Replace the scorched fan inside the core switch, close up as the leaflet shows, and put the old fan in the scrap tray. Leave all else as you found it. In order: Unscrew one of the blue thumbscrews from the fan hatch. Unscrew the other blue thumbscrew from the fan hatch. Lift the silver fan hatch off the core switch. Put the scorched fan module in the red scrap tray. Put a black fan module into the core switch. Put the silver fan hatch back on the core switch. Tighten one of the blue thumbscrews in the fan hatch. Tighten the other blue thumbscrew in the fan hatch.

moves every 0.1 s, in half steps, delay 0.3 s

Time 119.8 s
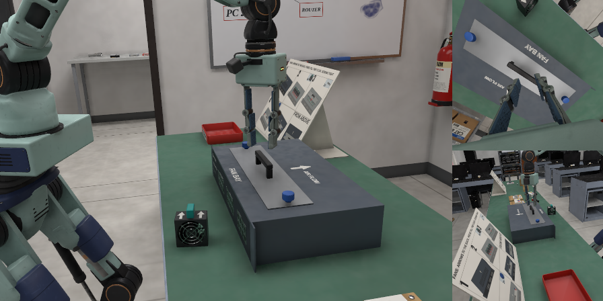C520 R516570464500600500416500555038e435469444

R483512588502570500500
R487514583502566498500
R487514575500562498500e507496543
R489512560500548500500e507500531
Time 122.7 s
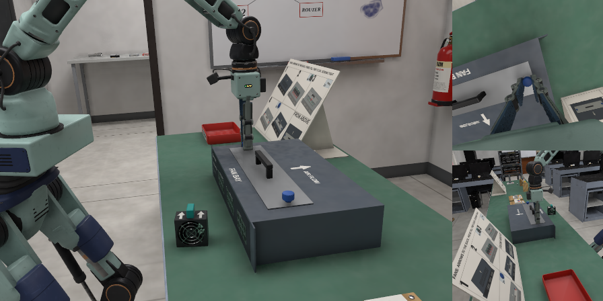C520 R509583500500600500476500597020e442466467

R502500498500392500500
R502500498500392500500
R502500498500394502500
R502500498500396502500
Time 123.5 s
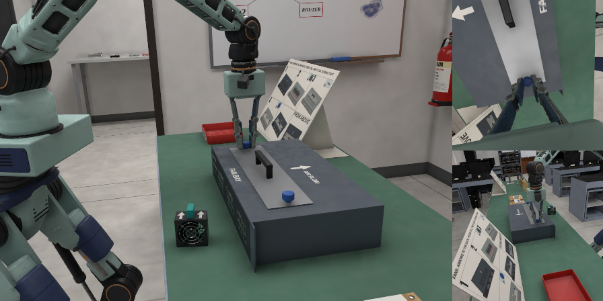C520 R508583500500600500404500470020e444474453

R506502497498394500500
R506502499500392500500
R506502499500400500500
R506502499500438500500
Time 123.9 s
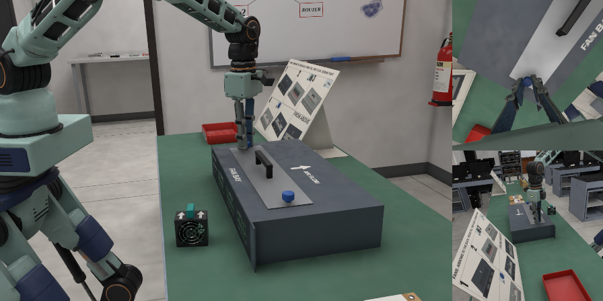C520 R508583500500600500456500410020e446480446

R506502499500478500500
hold
hold
R502500500500500500500
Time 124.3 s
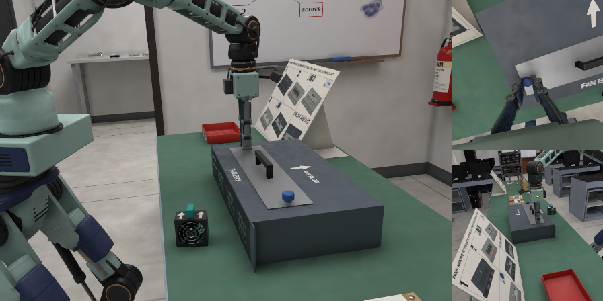C520 R508583500500600500513500401020e447485442

hold
hold
hold
R500500500500500500500
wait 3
R500500500500500500514
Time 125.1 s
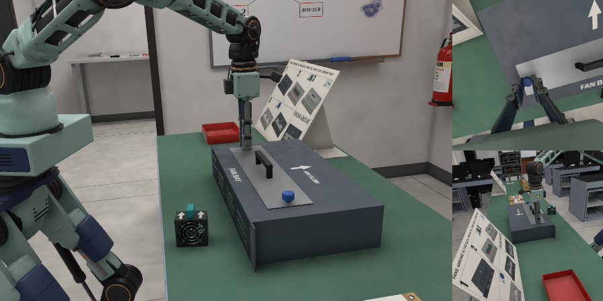C520 R508583500500600500515500401020e447485442

hold
hold
hold
hold
R500500500500512500500
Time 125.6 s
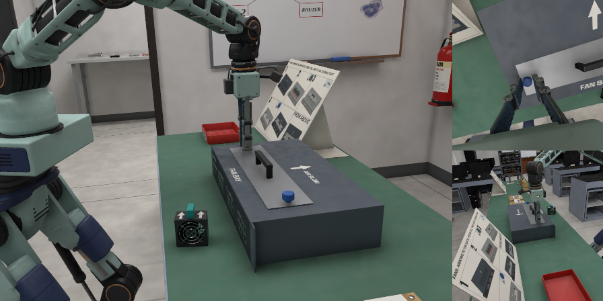C520 R508583500500600500515500401033e447485442

R502502500500528498500
R502502500500554498500
R500502500500584500500
R500502500500602500500e495476523
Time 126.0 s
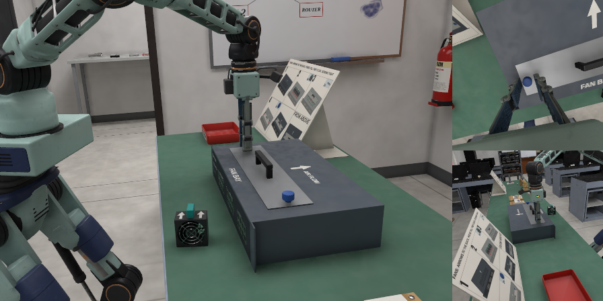C520 R508583500500600500511500401034e447485442

R500502500500606500500
R500502498500606500500
R502500498500608498500
R502500500500606500500e494480527
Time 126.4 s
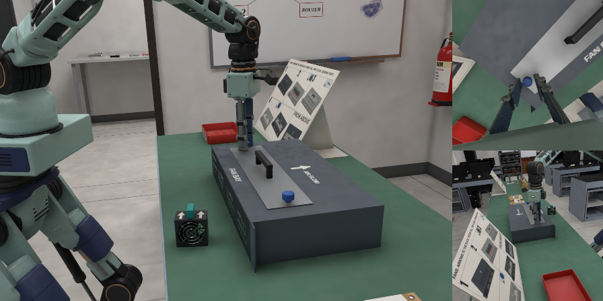C520 R508583500500600500455500411034e446480446

R500500500500604500500
R500500500500604500500
R500500500500608500500
R500500502500608498500e494482529
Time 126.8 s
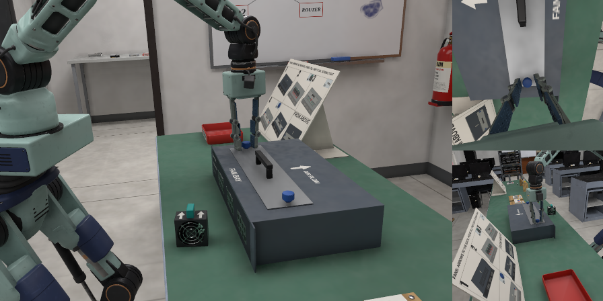C520 R508583500500600500404500472034e444474452

R500500500500604498500
R500500500500606500500
R500500502500606500500
R502500502500606498500
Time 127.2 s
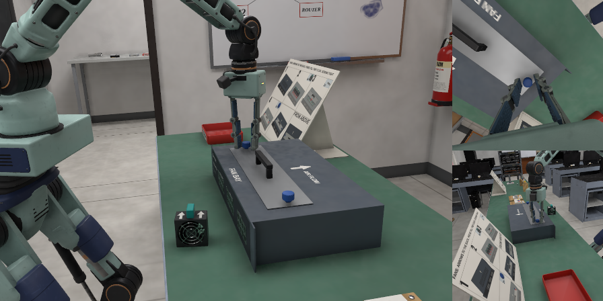C520 R508583500500600500414500550034e443470459

R500500498500606498500
R500498500500606500500
R500498500500606500500
R500500500500606498500e496490525
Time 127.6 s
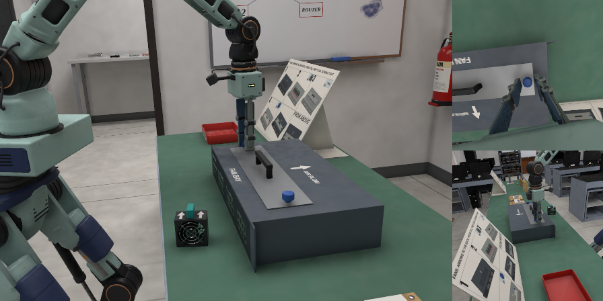C520 R508583500500600500487500599034e441465469

R500500500500606498500
R500500500502606500500
R500500502502606500500
R500500500500606498500
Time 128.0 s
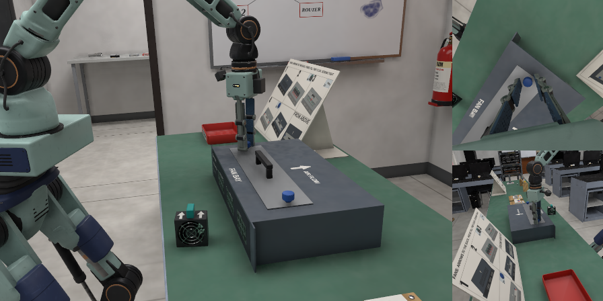C520 R508583500500600500554500584034e440463474

R500498500500606498500
R500498500500606500500
R500500500500606500500
R500502500500576500500
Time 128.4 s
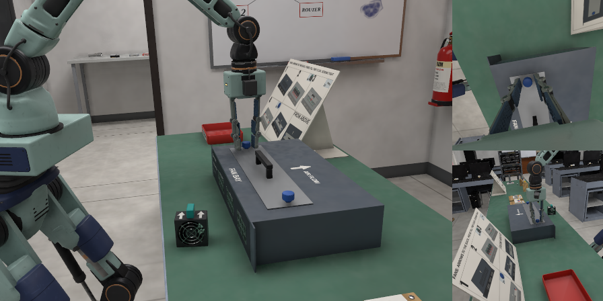C520 R508583500500600500598500518034e439462481

R498500500500534500500
hold
R500500500500500500480
hold
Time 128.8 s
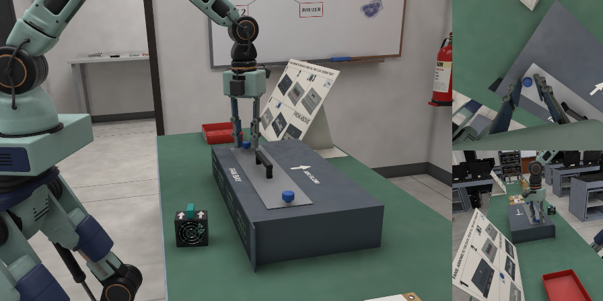C520 R508583500500600500585500448034e438461487

hold
hold
hold
hold
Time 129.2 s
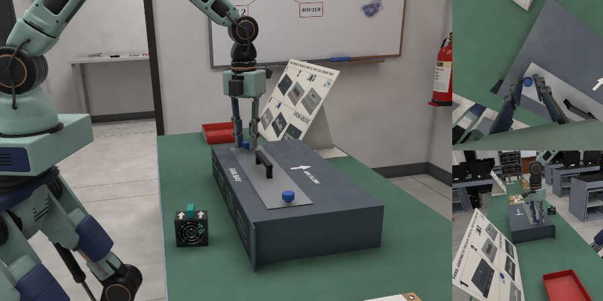C520 R508583500500600500583500445025e438461488

R500500500500498500491
R500500500500472500500e500500486
R500500500498432500500
R500500500498406500500
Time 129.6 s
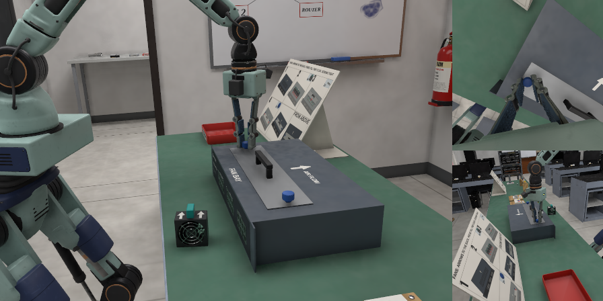C520 R508583500500600500584500445020e438461488

R500500498500398500500
R500500498500398502500
R500500498500400502500e506506463
R500500498500400502500
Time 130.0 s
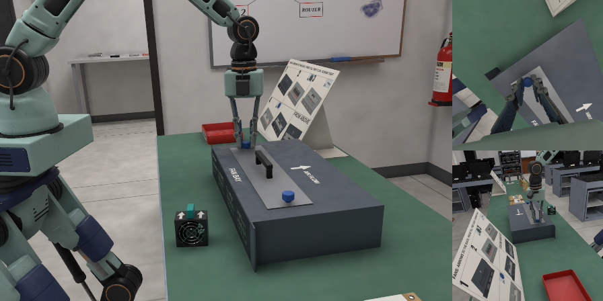C520 R508583500500600500600500496020e439462484

R500502498500400502500
R500502498500398502500
R500502500500398502500
R500502500498398502500
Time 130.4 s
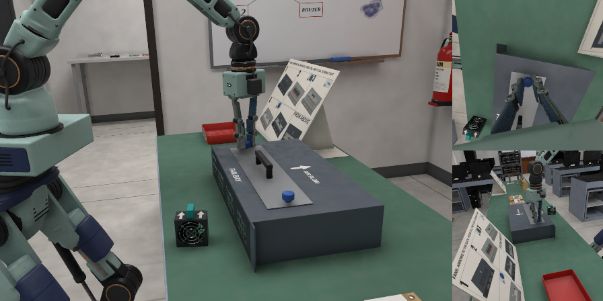C520 R508583500500600500574500567020e440463477

R500502500498398500500e509514466
R500502498500398500500
R500502498500398502500
R500502500498398502500
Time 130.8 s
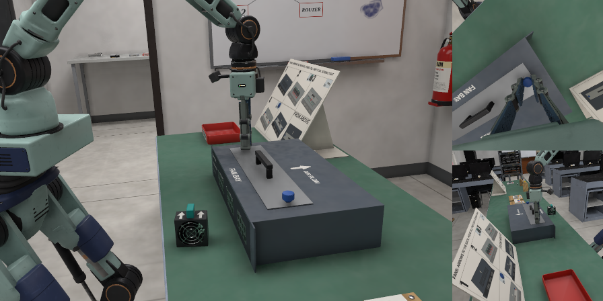C520 R508583500500600500506500600020e441464470

R500502500498398502500
R500502500500398502500
R500504500500400502500e509522464
R500504500500400502500
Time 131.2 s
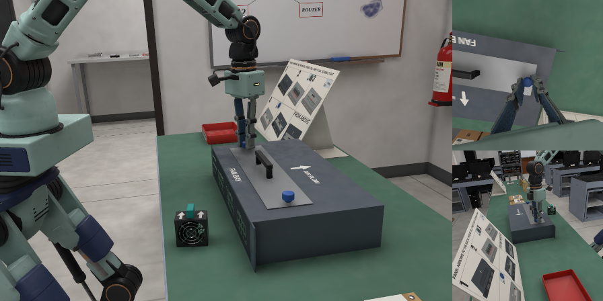C520 R508583500500600500434500575020e442467463

R500504500500398502500
R500504500500400502500
R500504500500398502500e507526467
R498504500500398502500
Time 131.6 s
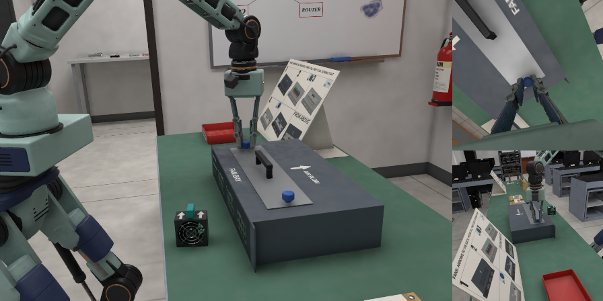C520 R508583500500600500400500498020e444472455

R498504500500398502500
R498504500500400502500
R498504500498398502500e510532472
R498504500498396502500
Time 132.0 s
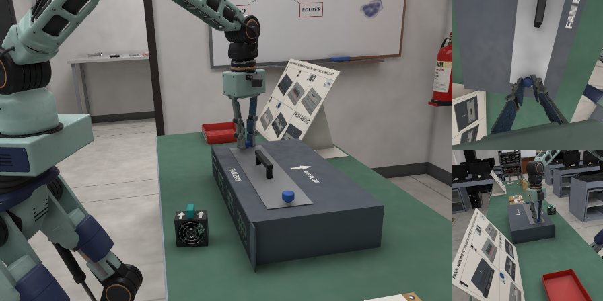C520 R508583500501600500424500436020e445476450

R498504500500398502500
R498504500500426502500
R498504500500466502500
hold
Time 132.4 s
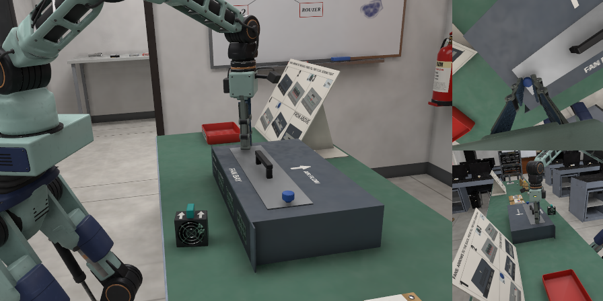C520 R508583500501600500491500400020e446482444

hold
R498504500498502502514
hold
R500504500
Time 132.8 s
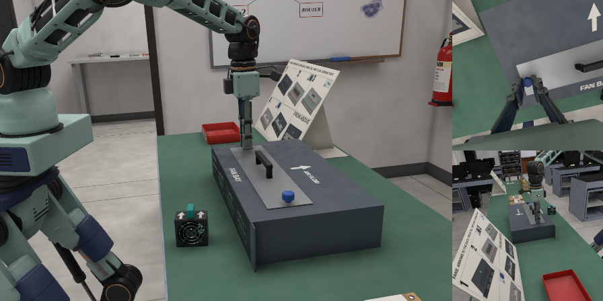C520 R508583500501600500515500401020e447484442

hold
R500500500500504500500
R500500500500516500500
R500502502502536500500
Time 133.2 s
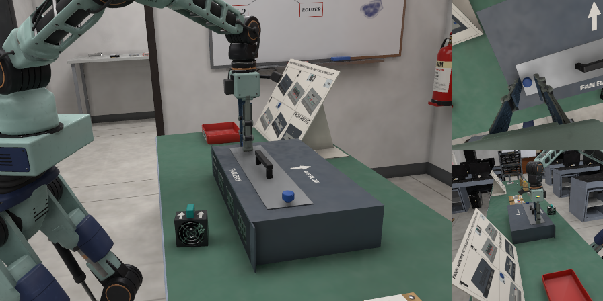C520 R508583500500600500515500401034e447485442

R500500502502568500500e498488510
R500502500500594500500
R502502500500604498500
R502502498498608498500
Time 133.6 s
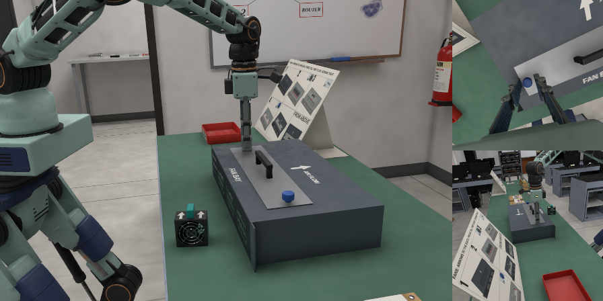C520 R508583500500600500494500400034e447484443

R500502498500606500500e494476525
R500500500500608500500
R502500498500608500500
R502500500500606498500e494478529
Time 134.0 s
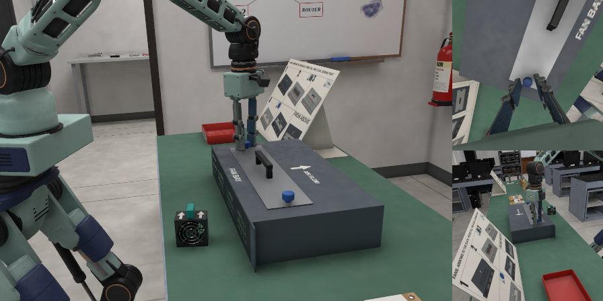C520 R508583500500600500425500434034e446478449

R500500500500606498500
R498500502500608500500
R500500502500608500500
R502500500500606498500
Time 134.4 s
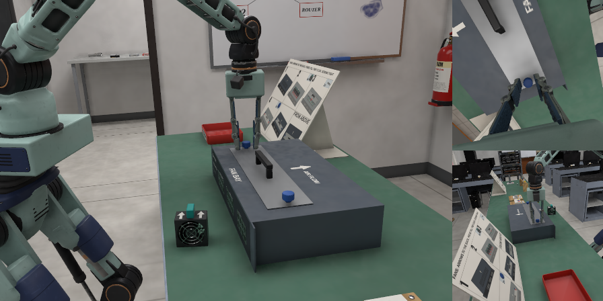C520 R508583500500600500402500520034e444471456

R500500500500606498500e494486527
R500500500500608500500
R500500500500608500500
R500500500500604500500
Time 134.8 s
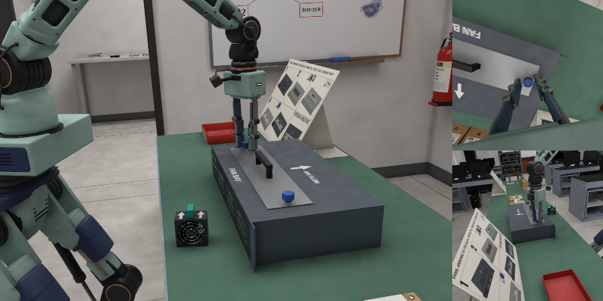C520 R509583500500600500439500579034e443468462

R500498500500606498500
R502498500500606498500
R498500500500606500500
R500500500500606498500
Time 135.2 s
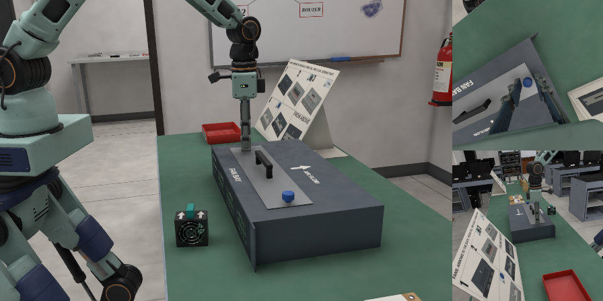C520 R509583500500600500516500599034e441465469

R500500500500606498500e494494525
R500500500502606500500
R500500500502606500500
R500498500500604498500
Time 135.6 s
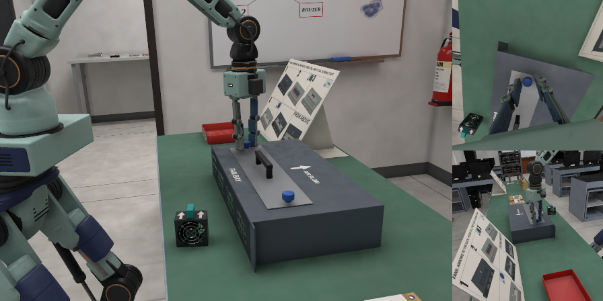C520 R508583500500600500583500556034e440463477

R500500500498606498500
R500500500500596500500
R500500500500556500500
R500500500
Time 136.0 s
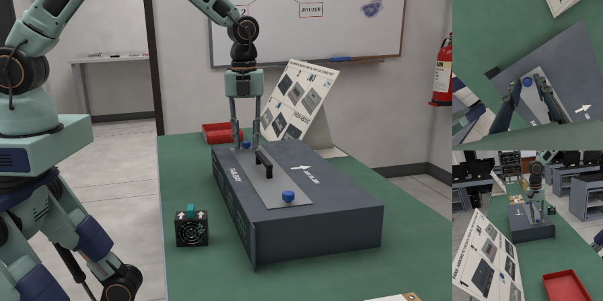C520 R508583500500600500597500478034e439462483

R500500502500502500500
R500500500500500500480
hold
hold
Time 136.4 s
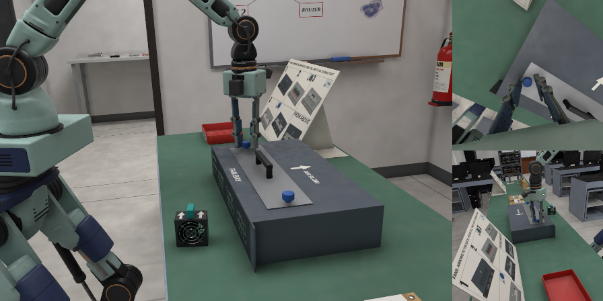C520 R509583500500600500584500445034e438462487

hold
hold
hold
R500500500500490500491
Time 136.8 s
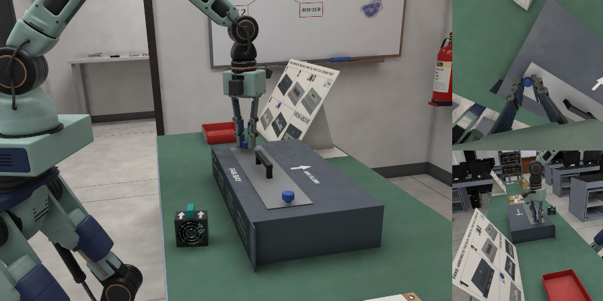C520 R508583500500600500584500445021e438462487

R500500500500452500500
R500500500500416500500
R500502500500402500500e507504465
R500502500500400502500
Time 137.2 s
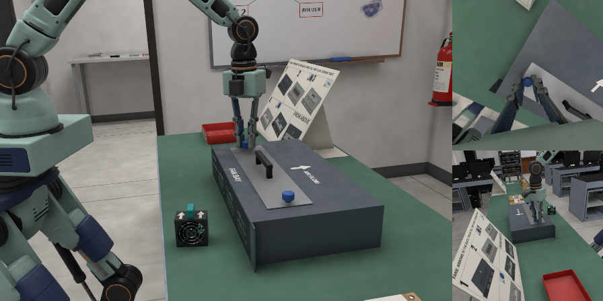C520 R508583500500600500588500452020e438462487

R500502500500398502500
R500502500500398502500
R500502500500400502500
R500502500498400502500
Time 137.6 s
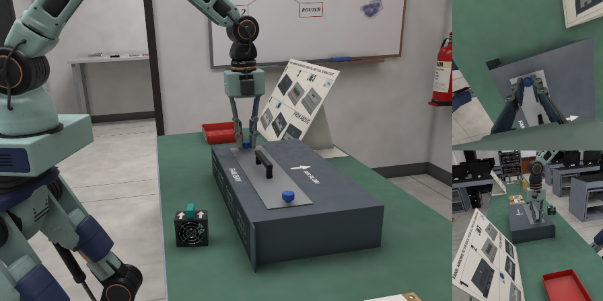C520 R508583500500600500597500525020e439462481

R500502500498398502500e509510466
R500502500498398502500
R500502500500398502500
R500502500500400502500
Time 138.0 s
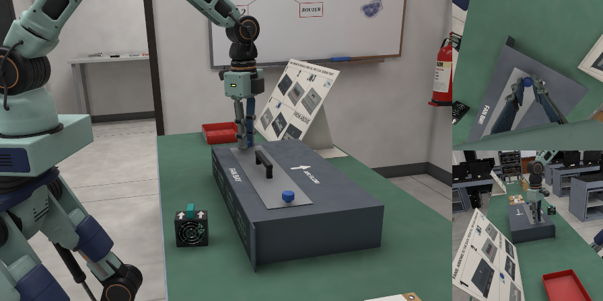C520 R508583500500600500552500585020e440463474

R500502500498400502500
R500504500498398500500e509518466
R500504500500398500500
R500504500500398502500
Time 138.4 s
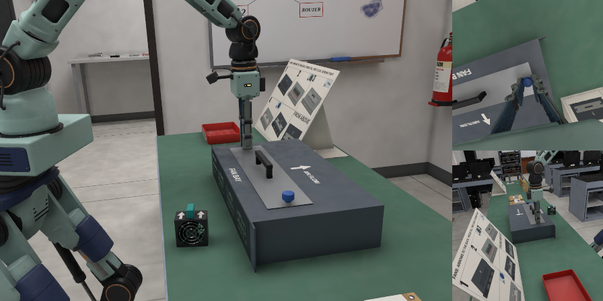C520 R508583500500600500477500597020e441465467

R500504500500398502500
R500504500500398502500
R500504500500400502500
R500504500500398502500e509526466
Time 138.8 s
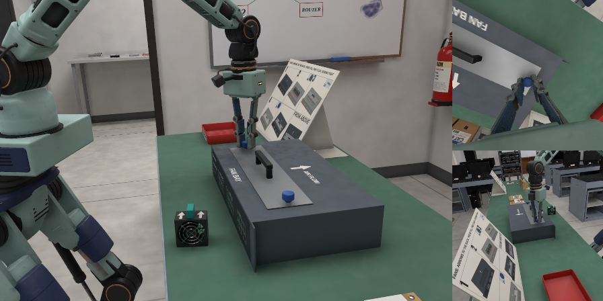C520 R508583500500600500410500544020e443470459

R500504500500398502500
R500504500500400502500
R500504500500398502500
R500504500498398502500e510532470
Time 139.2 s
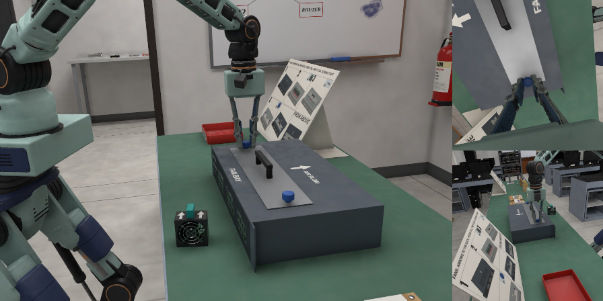C520 R508583500500600500402500479020e444473454

R500506500498398502500
R500506500500398502500
R500506500500398502500
R500506500500408502500
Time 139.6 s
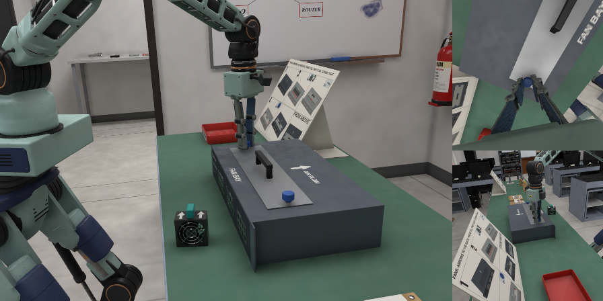C520 R508583500500600500445500416020e446479447

R500506500500444502500
hold
hold
R500500500500500500500
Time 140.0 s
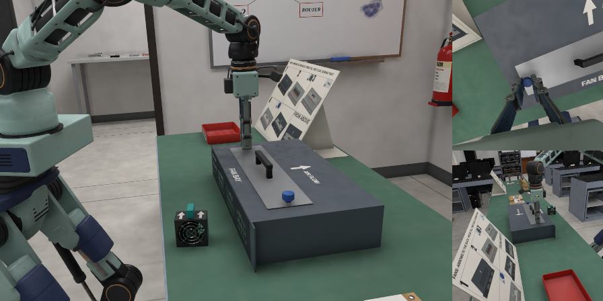C520 R508582500500600500514500401020e447485442

hold
hold
hold
hold
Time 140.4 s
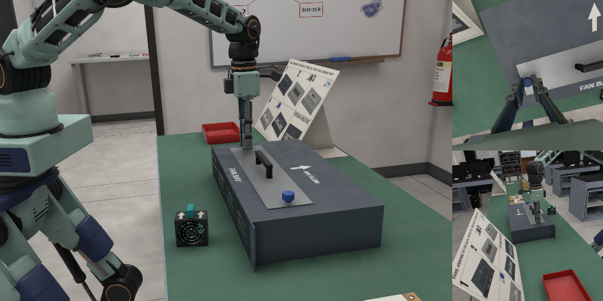C520 R508582500500600500516500401020e447485442

R500500500500500500514
hold
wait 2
R500502500500508500500
R500504500500524500500
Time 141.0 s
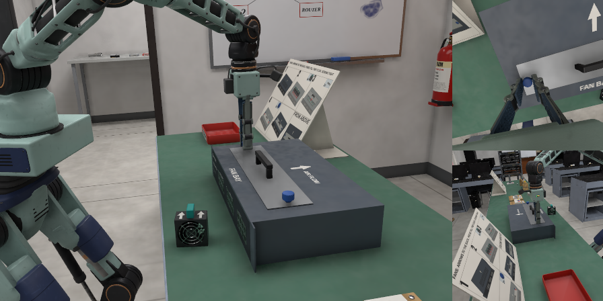C520 R508582500500600500516500401029e447484442

R500504500500546500500
R500502500500578500500
R500502500500600500500e495476521
R500502500500604500500
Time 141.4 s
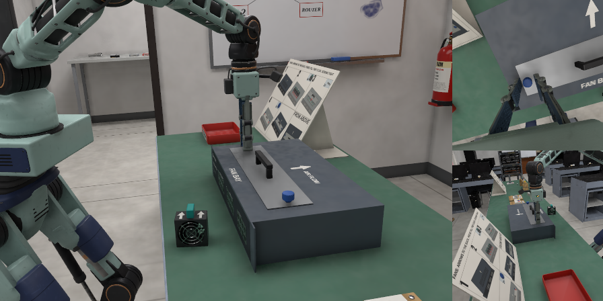C520 R509583500500600500507500400034e447484443

R502502498500606498500
R502502498500608498500
R500500500500608500500e494480527
R498500502500606500500
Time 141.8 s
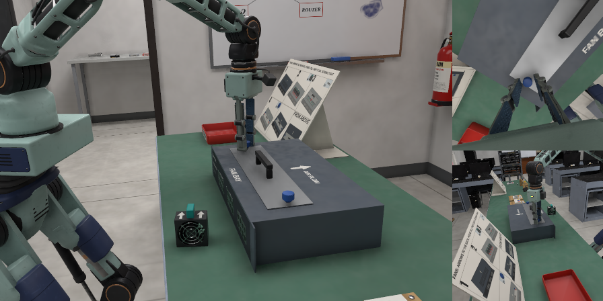C520 R508583500500600500443500418034e446479448

R500500502500608500500
R500500500500608500500
R502500500500606498500
R500500500500606498500e492482528
